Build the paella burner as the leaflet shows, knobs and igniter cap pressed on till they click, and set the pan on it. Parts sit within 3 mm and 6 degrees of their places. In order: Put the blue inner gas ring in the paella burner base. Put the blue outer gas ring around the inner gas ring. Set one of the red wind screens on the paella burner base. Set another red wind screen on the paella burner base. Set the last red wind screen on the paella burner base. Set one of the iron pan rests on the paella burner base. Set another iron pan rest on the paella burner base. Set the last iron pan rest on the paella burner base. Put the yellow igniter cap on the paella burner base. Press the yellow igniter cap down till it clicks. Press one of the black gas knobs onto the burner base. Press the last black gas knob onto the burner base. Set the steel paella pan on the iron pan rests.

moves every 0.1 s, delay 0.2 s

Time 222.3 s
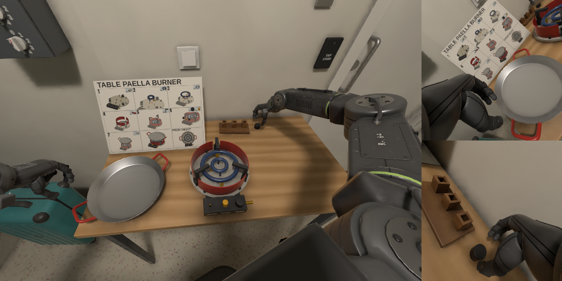C545 R558627409500600500466500594046t512510604i520569605m505569605r492534556l483533550e586555321 L401595305500600500485500401029t510481604i518440606m503440605r492466555l482467550e371544212 E474546

R499515499500500500500
R500513499
hold
hold
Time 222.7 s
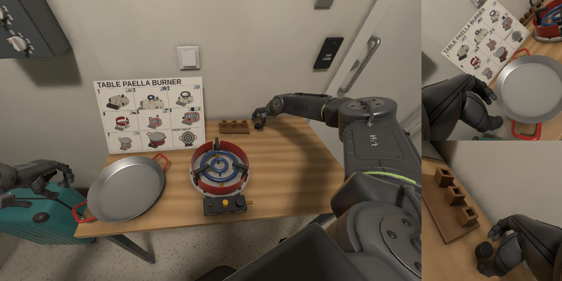C545 R558632409500600500466500594046t512510604i520569605m505569605r492534556l483533550e585558321 L401595305500600500485500401029t510481604i518440606m503440605r492466555l482467550e371544212 E474546

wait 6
R501499499
hold
hold
R500499498
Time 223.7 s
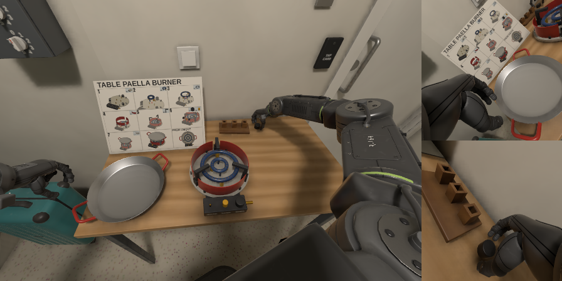C545 R559633409500600500466500594046t512510604i520569605m505569605r492534556l483533550e584558322 L401595305500600500485500401029t510481604i518440606m503440605r492466555l482467550e371544212 E474546

hold
Rt501504500i500497500m500498500
Rt501506500i500495500m500495500
hold
Rt500504500i500495500m500495500
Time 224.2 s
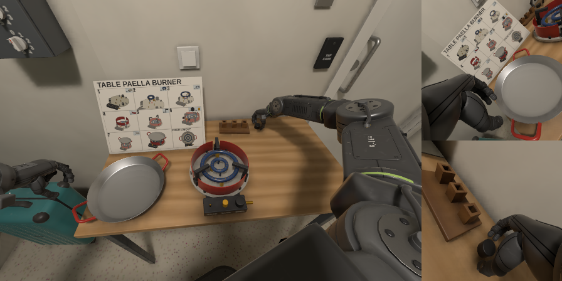C545 R559633409500600500466500594041t513513604i520566605m505567605r492534556l483533550e585558322 L401595305500600500485500401029t510481604i518440606m503440605r492466555l482467550e371544212 E474546

Rt500503500i500496500m500496500
Rt500503500i500496500m500496500
Rt500503500i500496500m500496500
Rt500503500i500496500m500496500
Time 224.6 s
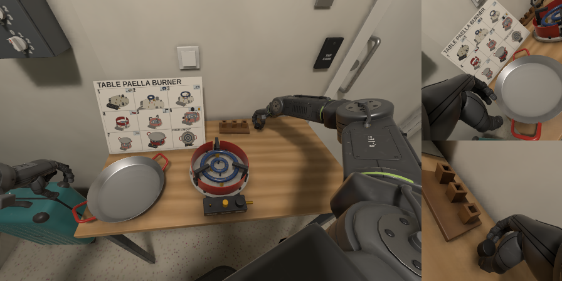C545 R559633409500600500466500594032t513517604i520561605m505561605r492534556l483533550e585558322 L401595305500600500485500401029t510481604i518440606m503440605r492466555l482467550e371544212 E474546

Rt500503500i500496500m500496500
Rt500503500i500496500m500496500
Rt500498500i500496500m500498500
Rt500503500i500499500
Rt500508499i500499500m500498499r500500498l500500498
